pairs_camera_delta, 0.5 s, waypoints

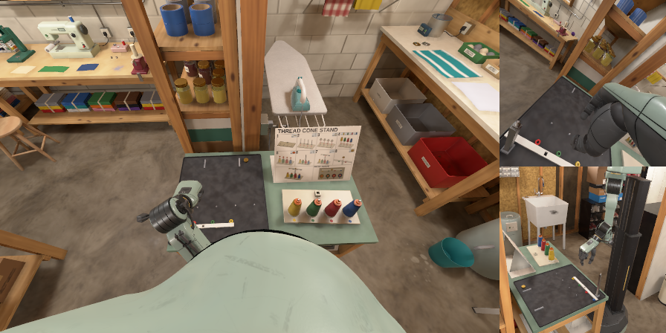R -222 140 753, 0 53 85, 0 -85 53, 22, tips 20 27 149, 20 85 150, 8 52 90, -14 48 80. Base. Head 12 54. Camera 1747, 0 -58 -81

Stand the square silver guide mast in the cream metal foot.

position x=-95 y=+35 z=-30 rotation rx=-0.1 ry=-3.2 rz=-3.4 grip=+1 thumb thumb_x=+0 thumb_y=-1 thumb_z=+0 index index_x=+0 index_y=+0 index_z=+0 middle middle_x=+0 middle_y=+0 middle_z=+0 ring ring_x=+0 ring_y=+0 ring_z=+0 | base forward=+0 left=+0 turn_left=+0.0
